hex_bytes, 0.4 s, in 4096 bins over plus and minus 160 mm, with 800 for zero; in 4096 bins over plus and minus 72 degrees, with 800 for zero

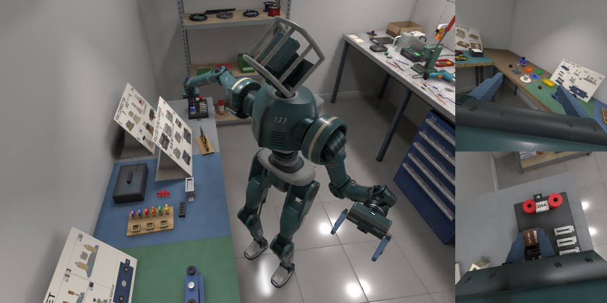R -284 958 1664, -5 88 47, 99 0 12, 27. L 333 718 420, -68 7 -73, -73 -5 68, 110. Base. Camera 1029, -3 65 76, 100 4 0

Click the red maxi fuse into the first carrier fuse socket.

81C7FE7CC8027F58019EB800800800800800800000800800800
